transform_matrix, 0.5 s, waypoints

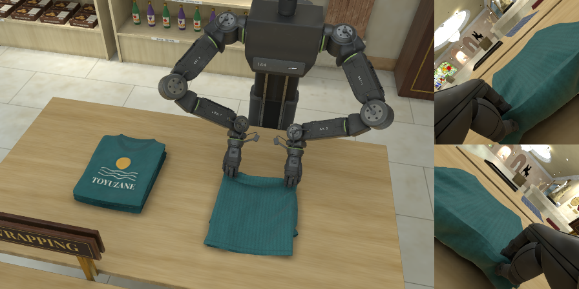R 410 -109 853, 16 -1 -99, 99 -1 16, 2, tips 12 27 104, 19 41 105, 3 42 107, -11 40 103, -23 40 92. L 412 96 852, 17 -1 -99, -99 0 -17, 2, tips 12 -26 104, 18 -41 105, 3 -41 107, -11 -40 103, -23 -40 92. Base. Camera 1426 0 2055, -69 -12 -71, -19 98 1
right matrix: 0.008 0.986 0.164 0.410 1.000 -0.006 -0.007 -0.109 -0.006 0.164 -0.986 0.853; gripper: 0.002; thumb: 0.012 0.027 0.104; index: 0.019 0.041 0.105; middle: 0.003 0.042 0.107; ring: -0.011 0.040 0.103; little: -0.023 0.040 0.092
left matrix: 0.004 -0.986 0.167 0.412 -1.000 -0.005 -0.005 0.096 0.006 -0.166 -0.986 0.852; gripper: 0.002; thumb: 0.012 -0.026 0.104; index: 0.018 -0.041 0.105; middle: 0.003 -0.041 0.107; ring: -0.011 -0.040 0.103; little: -0.023 -0.040 0.092
base: 0.000 0.000 0.000

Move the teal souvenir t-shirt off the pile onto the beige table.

right matrix: 0.007 0.987 0.163 0.396 1.000 -0.006 -0.006 -0.108 -0.005 0.163 -0.987 0.841; gripper: 0.000; thumb: 0.017 0.063 0.085; index: 0.014 0.020 0.094; middle: 0.005 0.029 0.099; ring: -0.010 0.039 0.102; little: -0.023 0.041 0.092
left matrix: 0.004 -0.985 0.173 0.398 -1.000 -0.005 -0.006 0.095 0.007 -0.173 -0.985 0.840; gripper: 0.000; thumb: 0.017 -0.060 0.087; index: 0.015 -0.020 0.094; middle: 0.005 -0.028 0.100; ring: -0.011 -0.038 0.103
